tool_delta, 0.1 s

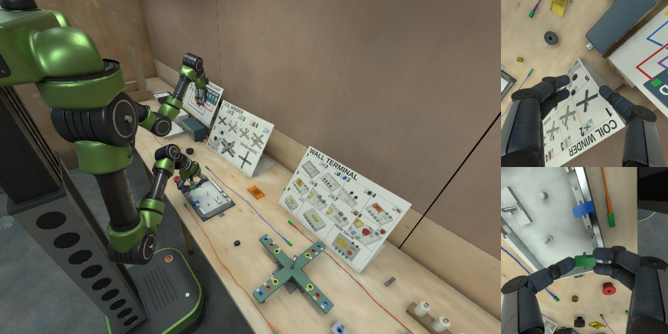R -247 721 761, -4 99 10, -92 0 -40, 22, tips 0 -20 130, 12 19 130, -12 18 130. L -257 498 1244, 0 100 1, 20 -1 98, 43, tips 0 30 146, 12 -30 147, -12 -30 147. Base. Camera 780, 2 61 79, 100 -2 0

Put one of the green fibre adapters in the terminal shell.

R498513513501509480497t500502499i500497499m500499499 L500500500500500500501t500501501i500500500m500500500
